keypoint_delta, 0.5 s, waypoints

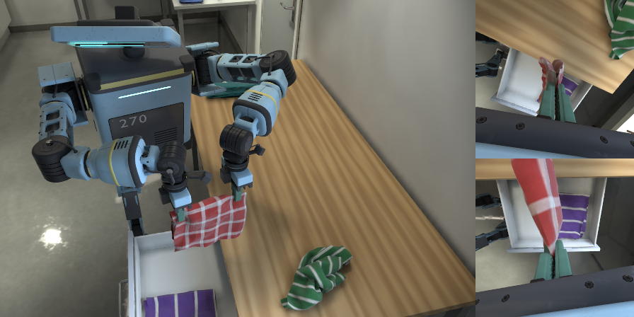R -161 838 754, 0 100 0, 42 0 -91, 4. L 0 832 829, 0 100 0, 43 0 -90, 4. Base. Camera 1893, 0 64 77, 100 0 0

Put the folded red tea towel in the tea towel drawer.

R501500500501499496497499504 L500500499502499496498500505 B498496388
